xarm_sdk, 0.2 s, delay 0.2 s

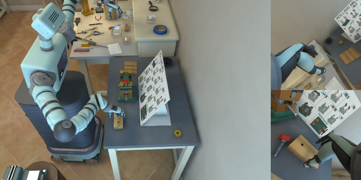R 448 -207 57, 0 -1 -100, 100 6 0, 50, tips 13 -3 105, 12 82 106, 6 36 62. L 397 392 383, 0 0 -100, -98 -18 0, 48, tips 13 -9 104, 17 -69 106, 4 -70 105. Base. Camera 585 -910 1113, -3 66 -75, 100 4 0
right.set_servo_cartesian([448.1, -207.2, 56.7, 179.9, 0.5, 93.6])
right.set_gripper_position(522)
right.move_thumb(13.0, -3.2, 104.8)
right.move_index(12.5, 81.6, 105.6)
right.move_middle(5.5, 36.4, 62.4)
left.set_servo_cartesian([397.0, 392.2, 382.9, 179.9, 0.3, -79.7])
left.set_gripper_position(510)
left.move_thumb(12.7, -8.6, 104.4)
left.move_index(17.3, -69.4, 105.6)
left.move_middle(3.7, -69.8, 105.2)
base.move(0.0, 0.0, 0.0)

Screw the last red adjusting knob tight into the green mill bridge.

right.set_servo_cartesian([449.1, -204.2, 42.7, 180.0, 0.5, 94.4])
right.set_gripper_position(520)
right.move_thumb(13.0, -3.0, 104.8)
right.move_index(12.6, 81.5, 105.6)
right.move_middle(5.6, 36.4, 62.5)
left.set_servo_cartesian([396.7, 392.3, 383.0, 179.9, 0.3, -79.7])
left.set_gripper_position(511)
left.move_thumb(12.8, -8.7, 104.4)
left.move_middle(3.7, -69.9, 105.2)
base.move(0.1, -0.2, 0.0)
